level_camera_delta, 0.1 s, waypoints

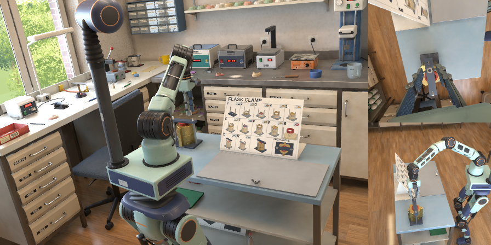R -56 675 1939, 0 100 0, -38 0 -93, 40. Base. Camera 893, -5 36 93, 99 13 0

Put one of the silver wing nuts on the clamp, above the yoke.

R506506498500500500491 B500499500
